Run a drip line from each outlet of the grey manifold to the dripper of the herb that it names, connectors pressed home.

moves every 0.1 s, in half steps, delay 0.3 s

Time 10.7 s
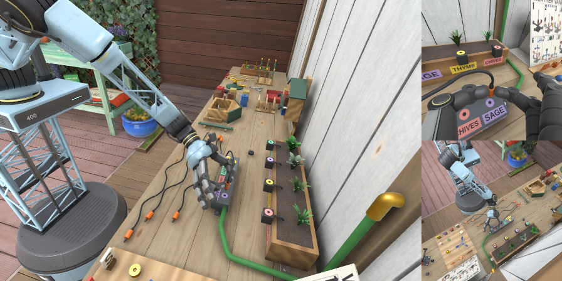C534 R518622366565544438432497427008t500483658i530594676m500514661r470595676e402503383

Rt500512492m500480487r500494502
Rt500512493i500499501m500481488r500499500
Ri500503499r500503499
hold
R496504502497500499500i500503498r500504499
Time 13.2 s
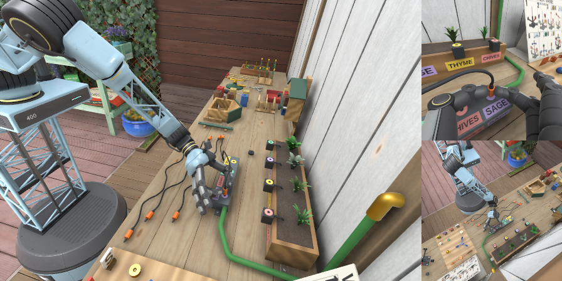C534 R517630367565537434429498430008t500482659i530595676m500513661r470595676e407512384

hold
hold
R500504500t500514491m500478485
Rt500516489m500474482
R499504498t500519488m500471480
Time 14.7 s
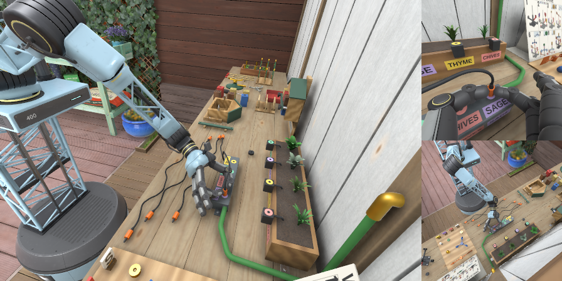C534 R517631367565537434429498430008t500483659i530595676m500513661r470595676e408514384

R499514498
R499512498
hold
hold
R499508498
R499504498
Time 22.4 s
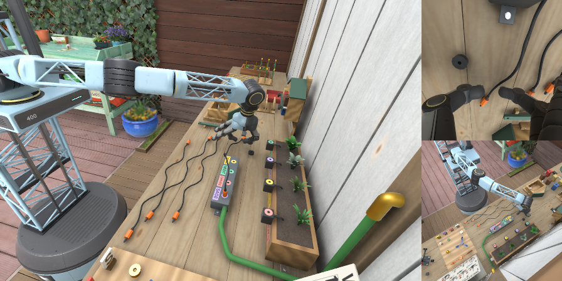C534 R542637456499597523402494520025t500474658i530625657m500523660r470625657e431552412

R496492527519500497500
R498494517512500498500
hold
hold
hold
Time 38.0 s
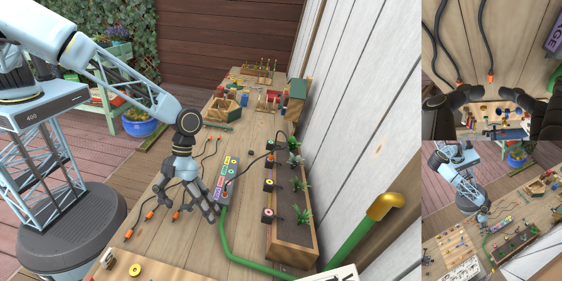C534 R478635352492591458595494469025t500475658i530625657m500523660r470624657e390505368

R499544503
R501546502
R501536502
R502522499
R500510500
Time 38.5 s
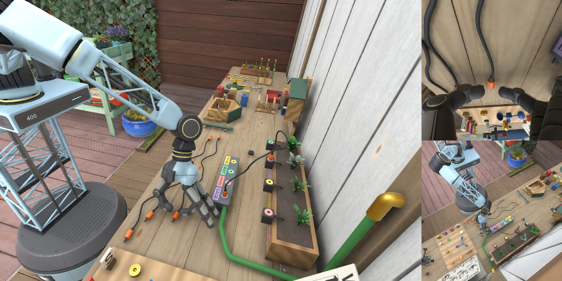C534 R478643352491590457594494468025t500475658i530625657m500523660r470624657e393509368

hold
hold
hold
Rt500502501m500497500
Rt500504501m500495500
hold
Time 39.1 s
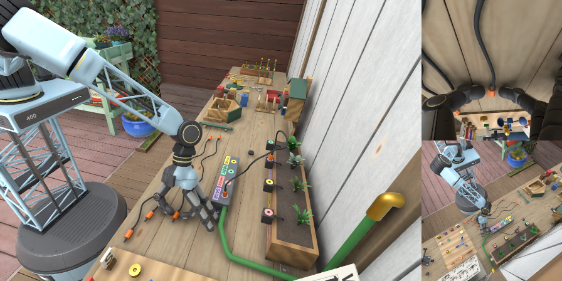C534 R478645352491590458595494468024t500476657i530625657m500523660r470624657e394510368

Rm500495500
Rt500502501m500495500
Rt500502501m500495500
Rt500503501m500495500
Rt500500501m500501500
Rt500506497i500497502m500487493r500497503
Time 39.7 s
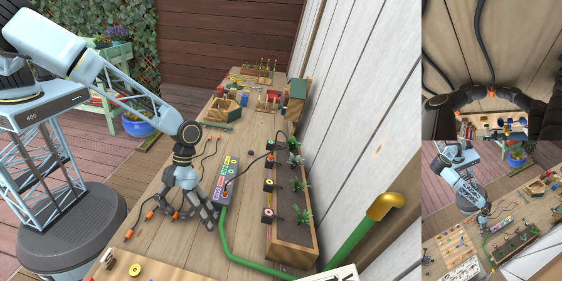C534 R478645352491590458595494468015t500479657i530625657m500517660r470624657e394511368

Rt500514492i500494505m500475483r500493506
Rt500520487i500493506m500467474r500493506
Rt500520488i500492506m500469476r500492506
Rt500522487i500492506m500467475r500492506
Ri500492506r500492506
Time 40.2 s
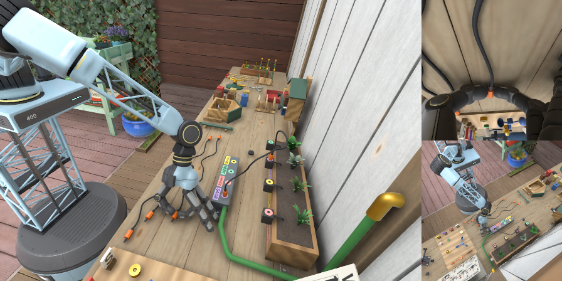C534 R478645352492590458595494468009t500481656i530623658m500513659r470620661e394511368

Ri500492506m500466474r500492505
Rr500492505
R497502499501502502500i500492506r500492505
R497494499r500492505
R501482502503506496500
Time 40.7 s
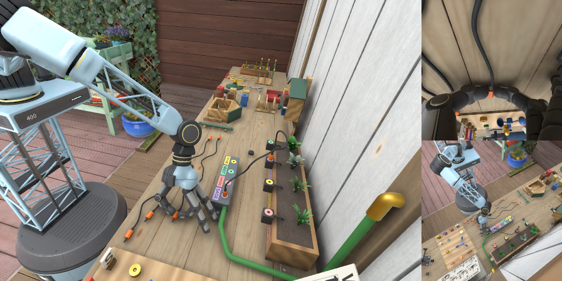C534 R478645352493590457594493468008t500482657i530619661m500513660r470609669e393510368

R507468505506514490500i500492505
R517460511511526478500t500520488i500492505m500467475r500498501
R525460516514538467500t500517490i500492505m500471479r500497501
R527466520516544462500t500514492i500492505m500476484r500495502
R531468524515544460500t500513493i500492505m500478485
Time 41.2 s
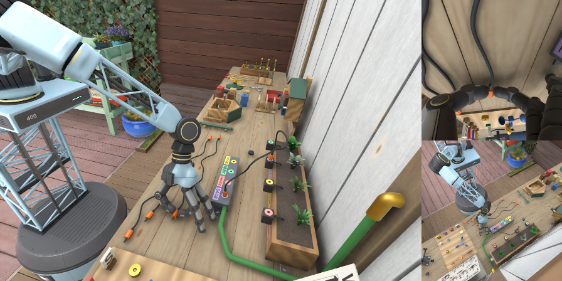C534 R479642353494591459592490463008t500482657i530612667m500513660r470600675e391508367

R532472526514544458500t500515491i500491504m500474482r500497501
R532474526512542459500t500517489i500491504m500472479
R532472526510540460500t500519488m500469476
R533474528509540461500t500521486m500466473
R534476529508540464500i500499501
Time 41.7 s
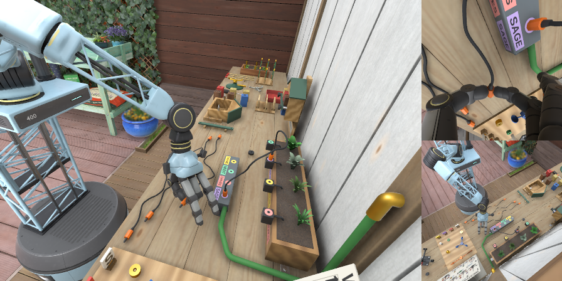C534 R486633358512595470565470431008t500481657i530600674m500513660r470595676e385500366

R537478530508538464500t500523485m500464472
R535480527506536465500
R533482528506536465500
R533484528505534468500e517490527
R535486527505534468500e517504514
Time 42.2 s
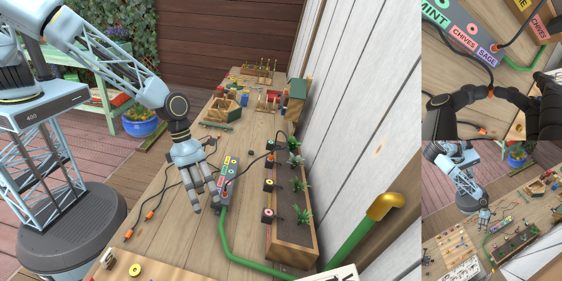C534 R497626366534589468520460411008t500482657i530594677m500513661r470594677e385491375

R536488524506534465500e520510512
R537490526505536463500e525516514
R539492526504536461500
R542494527503538460500
R543496525502540458500
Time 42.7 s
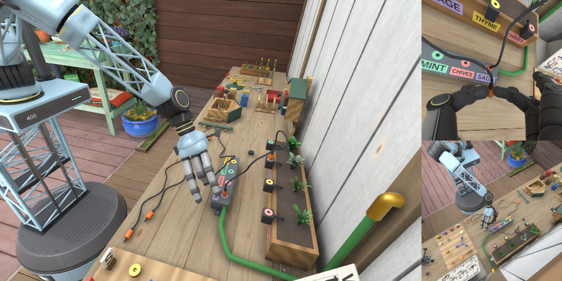C534 R505622372546579460484463408008t500482658i530594677m500513661r470594677e389490379

R543500529500542454500
R542502527497544452500
R535506522495542453500
R527512517494540455500
R515514508495532466500
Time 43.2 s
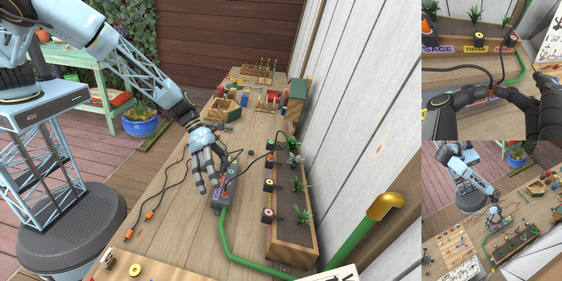C534 R516620378555562444443479420008t500482658i530594677m500513661r470594677e399499383

R506514503495520478500
R500508500496510488500t500522486m500465472
Rt500520487m500468475
Rt500517490i500496501m500472480r500496501
Rt500514492i500494502m500477484r500494502
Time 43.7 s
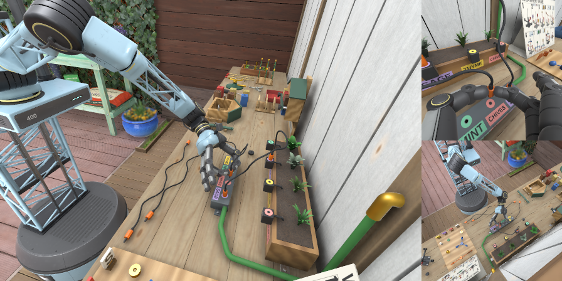C534 R522623381553541425418500442008t500482658i530594677m500513661r470594677e413514391

Rt500511494i500496501m500480488r500497501
R496504502497500499500i500501500r500501500
R493512504495500498500i500503499r500503499
R493520504
R496522502i500503499m500481488r500503499
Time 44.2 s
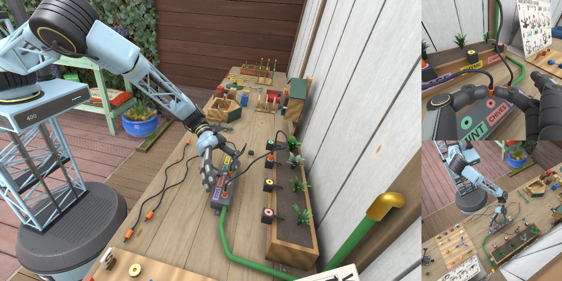C534 R522623381552540425418500443008t500482658i530589678m500513661r470589678e413515392

R497520499
R500516500
R500512500
R500508500e502512495
R499506498
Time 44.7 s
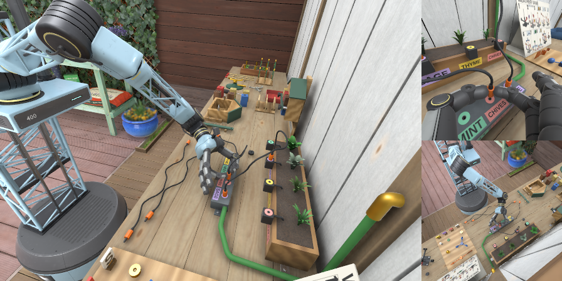C534 R521627382553538424418500443008t500482658i530593677m500513661r470594677e415518393

R499504498
R500502500
hold
R498504501t500513492m500479486
R498504501t500516491m500475483
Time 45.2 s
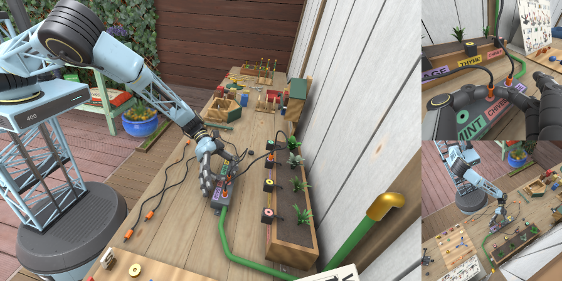C534 R521629382553538424418500443008t500481658i530594677m500512661r470594677e415520392

Rt500518489m500472480
Rt500520487m500469476
Rt500522485m500466473
Rt500523484m500465471
hold
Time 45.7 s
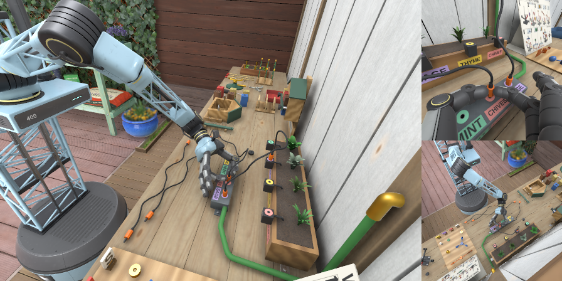C534 R521630382553538424418500443008t500482658i530594677m500512661r470594677e416520392

R497506504
R496506505
R496508505
R496510505
R496512505
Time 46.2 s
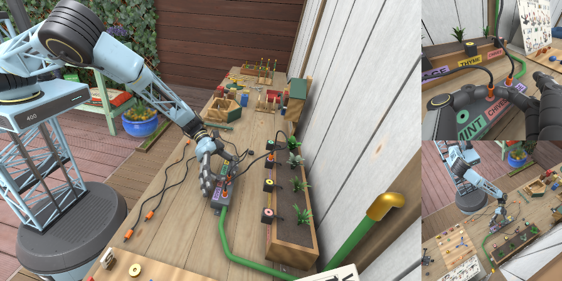C534 R521630382553538424418500443008t500482658i530594677m500512661r470594677e416520392

R496514505
R496510502
R498506501t500522484m500467474
R500506500t500524483m500465472
R500508500m500465471
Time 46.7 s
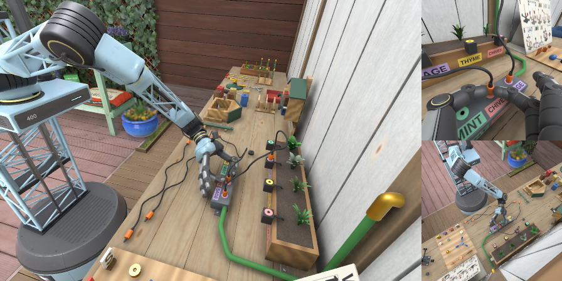C534 R521631383553538424418500443008t500481659i530594677m500512661r470594677e416521392

R500510500
R500512500
hold
R500514500
R500516500
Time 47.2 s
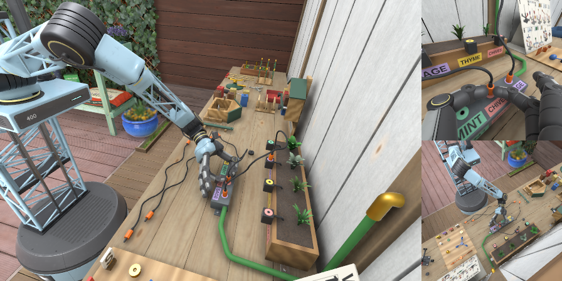C534 R521631383553537424418500443008t500481659i530594677m500512661r470594677e416522392

R498518501
hold
hold
R500518500
R499520498
R499522498
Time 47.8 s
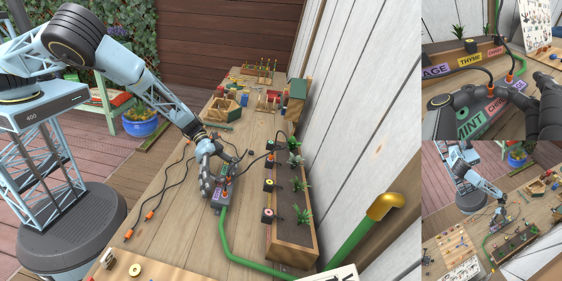C534 R520632383553537424418500443008t500481659i530594677m500512661r470594677e416522392

R498516501
hold
hold
R498508501
R498504501
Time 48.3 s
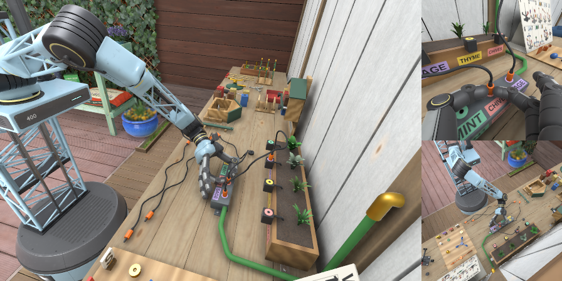C534 R521633383553537424418500443008t500481659i530594677m500512661r470594677e417523392

R498500501
R498498501
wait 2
Rt500513492m500480487
Rt500500499m500499500
Rt500499500m500501500
Rt500499500
Rt500499500m500502500
Rt500498500m500502500
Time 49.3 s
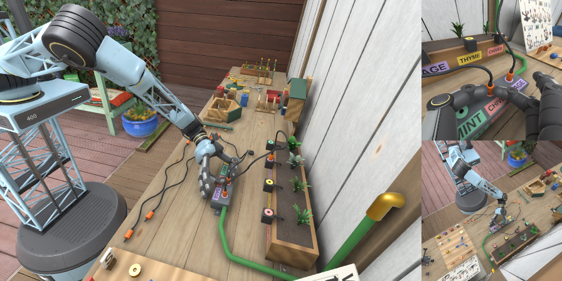C534 R520633383553538424418500443008t500481659i530594677m500512661r470594677e416522392

Rt500495500i500502499m500505500r500502499
Rt500493499i500516492m500509499r500516491
Ri500520488m500509499r500519489
Rt500498499i500521487r500520488
Ri500514490r500517488
Ri500511491m500501500r500512491
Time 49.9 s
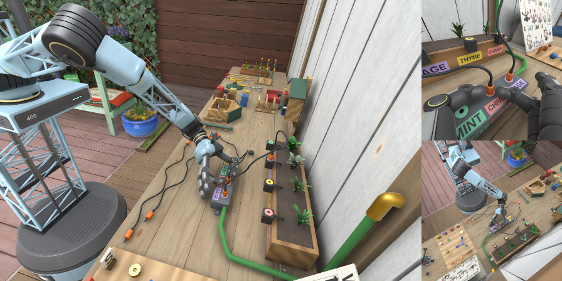C534 R520633383553538424418500443020t500476658i530603673m500519661r470602673e416522392

Ri500507494r500507494
hold
R491492514504502503500r500502498
R480480538509502509500i500501499
R482468571521504518500
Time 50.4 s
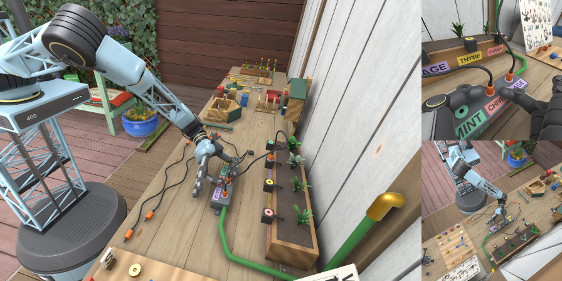C534 R520633383553538424418500443025t500474658i530624658m500523660r470623658e416522392

R499464598534508529500e491462512
R515466619547512536500e498480513
R518472629553512539500e507502512
R512482632556512540500e516524512
R507494630558512539500
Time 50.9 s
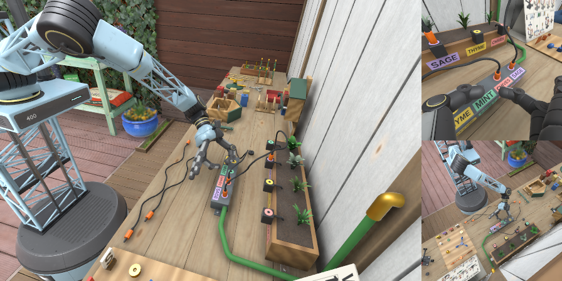C534 R518627399542558430416497446025t500475658i530625657m500523660r470625657e415515394

R502506631561512537500
R498514631562512535500
R494520628562512535500
R496524627563512532500
R495524625564512529500
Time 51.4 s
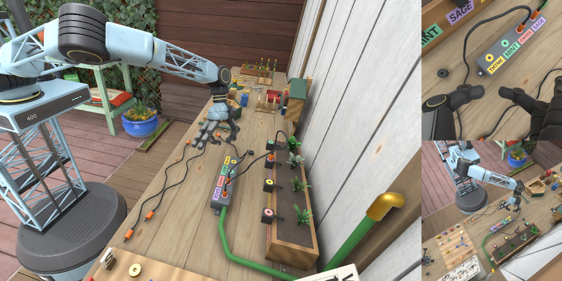C534 R519626437507595470411493455025t500475658i530625657m500523660r470625657e420525398

R495524621564510527500
R496526602561508524500
R498530567548506517500
R498524535531504511500
R499512512516502505500
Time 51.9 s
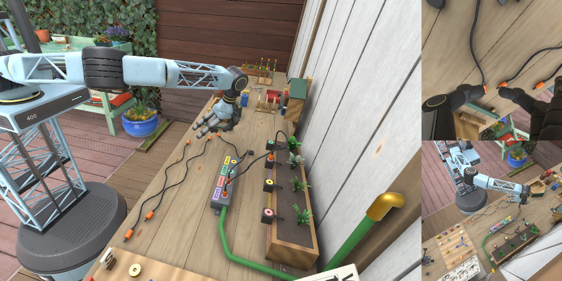C534 R517632469482596523409492459025t500475658i530625657m500523660r470625657e427548402

hold
hold
R498500501
R499504503501500502500
R499512503505496504500
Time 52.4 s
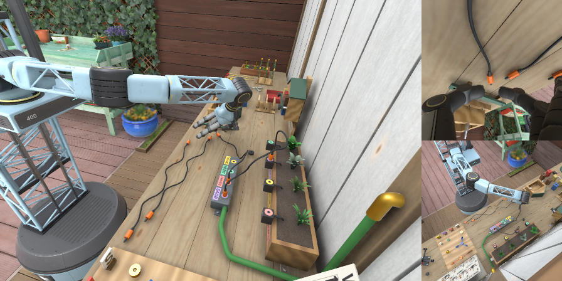C534 R517635474478590536409493460025t500475658i530625657m500523660r470625657e428556402

R500522504510494506500
R503532505513492507500
R503534505511494508500
R509532509506502506500
R514526509501510502500
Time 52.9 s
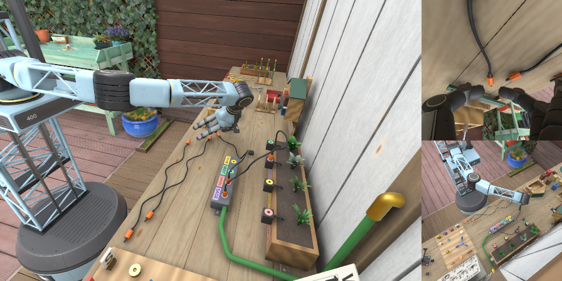C534 R517639475473587541410493456025t500475658i530625657m500523660r470625657e429562405

R519516510500520500500
R517510511500520500500
R511508508499514498500
R504508503
hold
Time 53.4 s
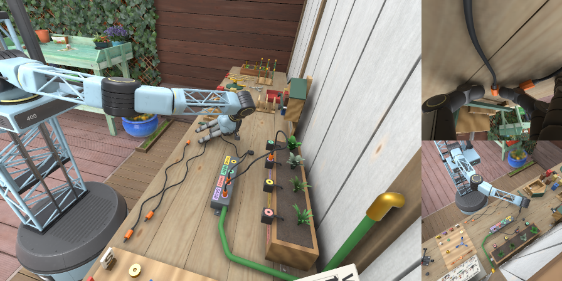C534 R520645477474585545407491464025t500475657i530625657m500523660r470625657e430566408

R500506500t500498502
Rt500497503
hold
Rt500500502m500497500
Rt500503502m500495500
R500508500501500502500m500495500
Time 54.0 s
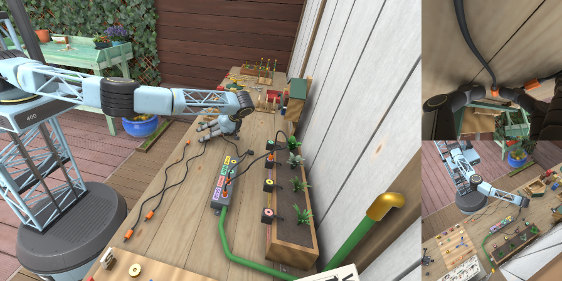C534 R521645478477586546406492467023t500477656i530625656m500523660r470625657e430566407

Rt500503501m500495500
R497508499t500503501m500495500
Rm500495500
Rt500503501m500495500
Rt500501499i500499501m500495497r500499501
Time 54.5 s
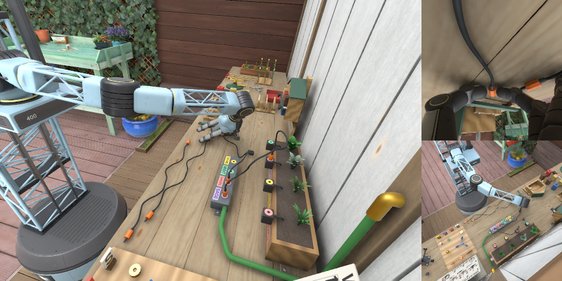C534 R521645478477586546406492468016t500479657i530625656m500518660r470625657e430567408

Rt500509495i500494505m500482488r500494505
Rt500517489i500493506m500471477r500493506
Rt500520488i500493506m500468475r500492506
Rt500521488i500493506m500466475r500492506
Rt500521487i500492506r500492506
